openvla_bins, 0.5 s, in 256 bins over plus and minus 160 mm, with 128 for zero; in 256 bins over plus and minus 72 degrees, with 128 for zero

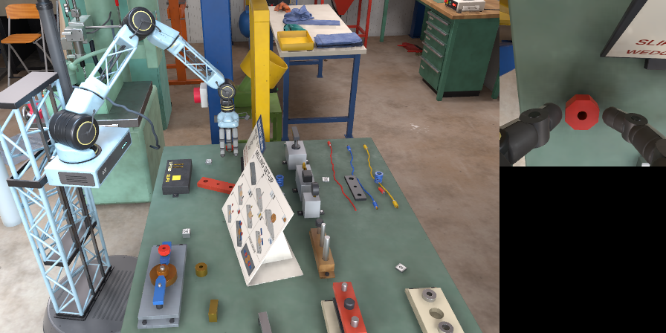R -97 -105 2182, 3 88 48, 3 48 -88, 43, tips 0 -35 175, 30 125 157, 0 32 178, -30 121 160. Base. Camera 1103, -2 -85 -53

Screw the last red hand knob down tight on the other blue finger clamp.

128 131 130 128 128 128 36 128 130 129 128 128 128 128 126 128 128 128 128 128 128 128
